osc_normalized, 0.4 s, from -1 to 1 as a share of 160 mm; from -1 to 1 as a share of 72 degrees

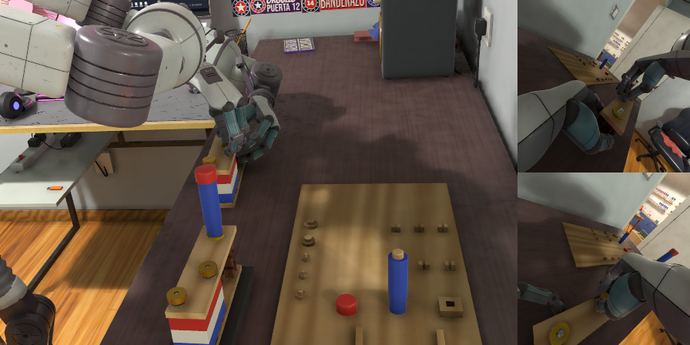R 579 97 105, 0 0 -100, 56 -83 0, 11, tips 28 42 153, 33 71 153, 9 77 154. L 580 199 44, -69 -61 -38, -67 74 1, 38, tips 22 -27 153, 29 -85 154, 6 -87 154. Base. Camera 666 -1069 634, -2 89 -46, 100 -2 -10

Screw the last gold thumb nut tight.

[0.000, 0.000, 0.000, 0.000, 0.000, 0.000, 0.64, -0.019, -0.160, 0.039, 0.011, 0.081, 0.015, 0.009, 0.119, 0.032, 0.000, 0.000, 0.000, 0.000, 0.000, 0.000, 0.61, 0.000, 0.000, 0.000, 0.000, 0.000, 0.000, 0.000, 0.000, 0.000, 0.000, 0.000, 0.000]
